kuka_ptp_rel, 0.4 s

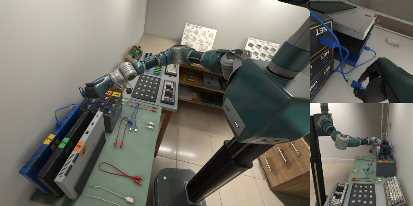R joints 53 59 -68 97 51 -10 -56, 673 -202 244, 91 -12 -39, 13 99 0, 3, tips 17 33 124, 16 58 125, 7 45 63, -10 43 56, -22 41 51. Torso joints 794. Base. Camera 440 329 716, -14 -72 -68, -99 4 16

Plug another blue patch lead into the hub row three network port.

PTP_REL {A1 -4.33, A2 -1.05, A3 6.15, A4 0.11, A5 5.27, A6 -2.25, A7 -7.59}
GRIP(0.0)
